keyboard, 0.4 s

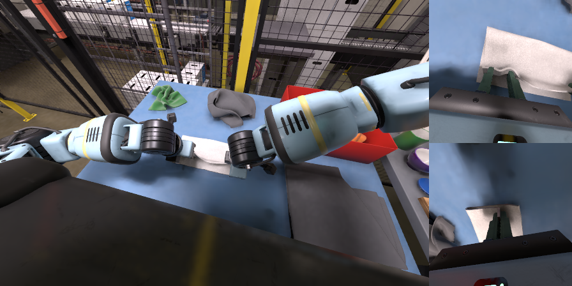R 84 474 240, 7 95 30, -19 31 -93, 3. L -110 456 282, 10 92 38, 98 -2 -21, 30. Base. Head 14 54. Camera 500, 0 81 58, 100 0 0

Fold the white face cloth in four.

R> a1 r3 s3 k4 j1 z15 L> a7 r15 s5 k5 z4
